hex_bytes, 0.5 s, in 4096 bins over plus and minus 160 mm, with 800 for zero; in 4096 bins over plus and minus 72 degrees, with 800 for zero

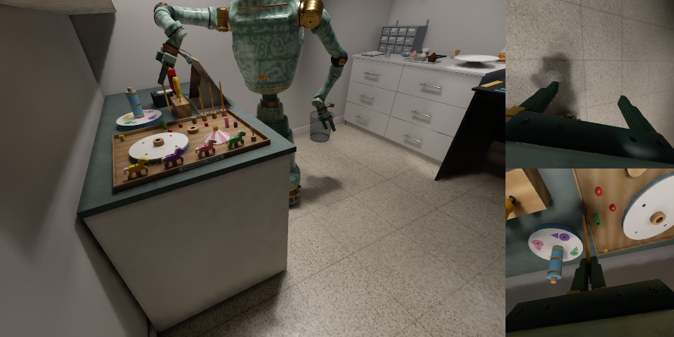R -422 221 1067, -48 85 -22, 44 1 -90, 7. L 494 695 1495, 41 89 -22, 15 -31 -94, 110. Base. Camera 1233, -4 55 83, 100 6 0

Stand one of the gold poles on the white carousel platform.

32F4E4A7A800800800F4F800800800800800800000800800800
